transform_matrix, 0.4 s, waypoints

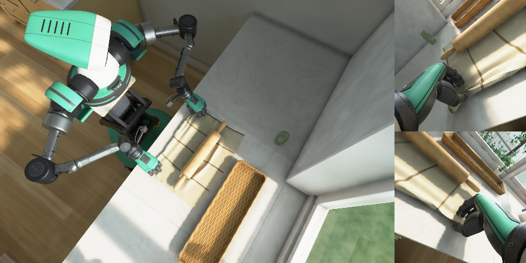R 473 -199 930, 2 0 -100, 100 0 2, 21, tips 15 28 124, 21 63 125, 4 64 124, -12 64 121, -28 64 109. L 489 134 931, 1 -1 -100, -100 -1 -1, 23, tips 14 -23 125, 21 -61 125, 4 -61 125, -13 -62 122, -28 -63 109. Base. Camera 815 -299 2082, -22 29 -93, 83 55 -2
right matrix: 0.003 1.000 0.017 0.473 1.000 -0.004 0.004 -0.199 0.004 0.017 -1.000 0.930; gripper: 0.021; thumb: 0.015 0.028 0.124; index: 0.021 0.063 0.125; middle: 0.004 0.064 0.124; ring: -0.012 0.064 0.121; little: -0.028 0.064 0.109
left matrix: 0.011 -1.000 0.009 0.489 -1.000 -0.011 -0.013 0.134 0.013 -0.009 -1.000 0.931; gripper: 0.023; thumb: 0.014 -0.023 0.125; index: 0.021 -0.061 0.125; middle: 0.004 -0.061 0.125; ring: -0.013 -0.062 0.122; little: -0.028 -0.063 0.109
base: 0.000 0.000 0.000

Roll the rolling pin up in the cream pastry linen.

right matrix: 0.004 1.000 0.003 0.478 1.000 -0.004 0.003 -0.200 0.003 0.003 -1.000 0.924; gripper: 0.008; thumb: 0.015 0.034 0.124; index: 0.021 0.056 0.125; middle: 0.004 0.058 0.126; ring: -0.012 0.057 0.121; little: -0.027 0.056 0.109
left matrix: 0.011 -1.000 0.014 0.497 -1.000 -0.011 -0.012 0.135 0.012 -0.014 -1.000 0.925; gripper: 0.007; thumb: 0.015 -0.032 0.125; index: 0.021 -0.053 0.125; middle: 0.004 -0.053 0.125; ring: -0.013 -0.053 0.122; little: -0.028 -0.054 0.109
